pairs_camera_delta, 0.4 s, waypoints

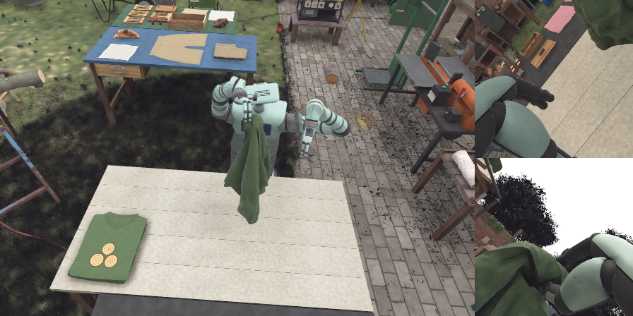R 39 -144 1143, 10 99 -14, 14 -15 -98, 3, tips 15 37 101, 18 53 106, 2 52 106. L 320 -42 1442, -5 68 73, 19 -71 68, 81, tips 13 10 103, 18 -89 104, 3 -90 105. Base. Camera 1372, 4 -68 -73

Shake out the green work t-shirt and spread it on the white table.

R: position x=+0 y=+2 z=-1 rotation rx=+0.0 ry=+0.1 rz=+0.0 grip=-3 thumb thumb_x=+3 thumb_y=+30 thumb_z=-20 index index_x=-1 index_y=-30 index_z=-16 middle middle_x=+2 middle_y=-16 middle_z=-8 | L: position x=+0 y=+1 z=-1 | base forward=+0 left=+0 turn_left=+0.0
